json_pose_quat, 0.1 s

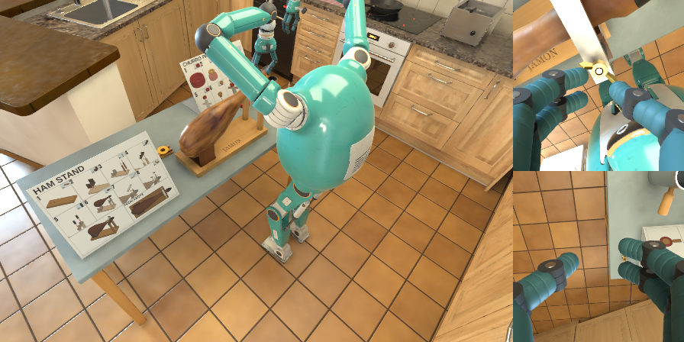R 517 -419 1142, 3 2 -100, 2 100 2, 34, tips 0 -26 145, 12 25 147, -12 25 147. L 312 8 1142, -1 0 -100, -51 -86 1, 18, tips 0 18 145, 12 -17 146, -12 -17 146. Base. Camera -448 884 1788, 44 -50 -75, -72 -69 5
{"right": {"position": [0.517, -0.419, 1.142], "rotation": [0.014, 0.009, 1.000, 0.012], "gripper": 0.034, "thumb": [0.000, -0.026, 0.145], "index": [0.012, 0.025, 0.147], "middle": [-0.012, 0.025, 0.147]}, "left": {"position": [0.312, 0.008, 1.142], "rotation": [0.004, 0.964, -0.264, -0.006], "gripper": 0.018, "thumb": [0.000, 0.018, 0.145], "index": [0.012, -0.017, 0.146], "middle": [-0.012, -0.017, 0.146]}, "base": [0.000, 0.000, 0.000]}

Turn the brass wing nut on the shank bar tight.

{"right": {"position": [0.516, -0.420, 1.142], "thumb": [0.000, -0.027, 0.145], "index": [0.012, 0.025, 0.146]}, "left": {"position": [0.312, 0.006, 1.142], "rotation": [0.000, 0.999, -0.038, -0.007], "index": [0.012, -0.016, 0.146]}}
